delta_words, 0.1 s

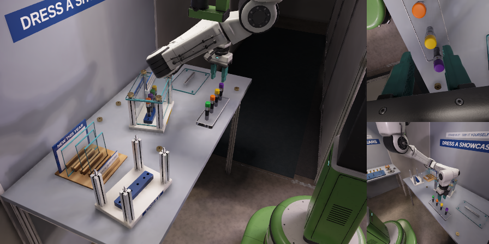R 168 721 1269, 0 100 0, -84 0 55, 42. Base. Camera 906, 1 61 79, 100 -1 0

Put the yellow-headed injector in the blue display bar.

R down 19 away 3
